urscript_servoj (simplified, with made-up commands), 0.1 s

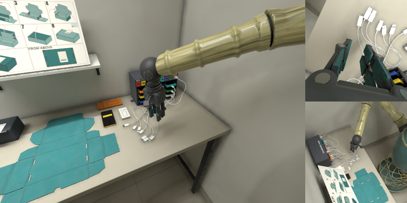R joints 133 23 58 115 -66 -70 -65, 630 -1 130, 13 -11 -99, 62 78 0, 32. Torso joints 485. Base. Camera 138 3 532, 83 3 -56, 3 -100 0
servoj([2.3220, 0.3994, 1.0178, 1.9991, -1.1456, -1.2235, -1.1347])
rq_move(182)
set_torso([0.485])
set_base([0.000, 0.000, 0.0000])

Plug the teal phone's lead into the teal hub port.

servoj([2.2771, 0.3963, 1.0267, 2.0645, -1.2277, -1.1678, -1.2204])
set_base([0.000, 0.000, -0.0001])
